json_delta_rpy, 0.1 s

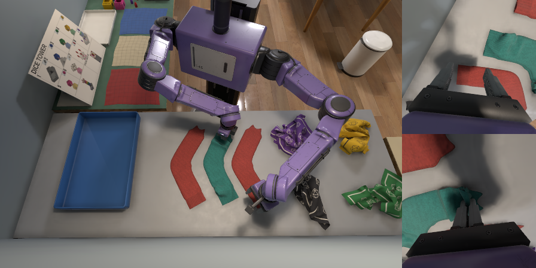R 314 153 801, 4 0 -100, -100 9 -4, 8. L 562 370 881, 11 -9 -99, -63 -78 0, 70. Base. Camera 746 230 1757, -38 -18 -91, -40 91 -1

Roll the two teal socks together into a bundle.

{"right": {"position": {"x": 2.0, "y": -0.1, "z": 7.5}, "rotation": {"roll": 0.0, "pitch": -0.2, "yaw": 1.1}}}
